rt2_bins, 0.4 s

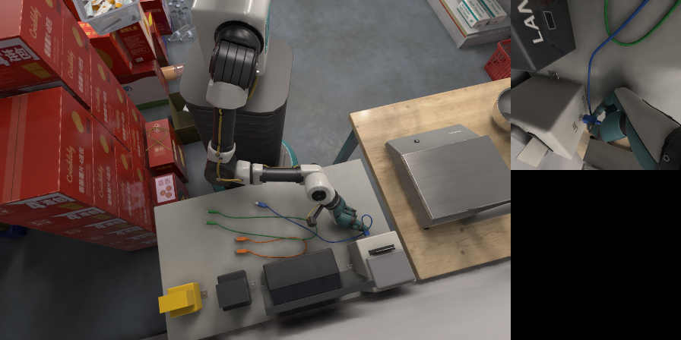R 451 -443 896, 95 -32 -4, -6 -2 -100, 1, tips 17 36 124, 16 60 125, 7 45 62, -10 43 56, -22 42 51. Base. Camera 150 -656 1844, -8 36 -93, 99 15 -3

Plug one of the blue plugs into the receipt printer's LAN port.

0 128 126 129 128 128 128 255 127 133 126 129 124 126 128 128 128 128 128 128 128 128 128 128 128 128
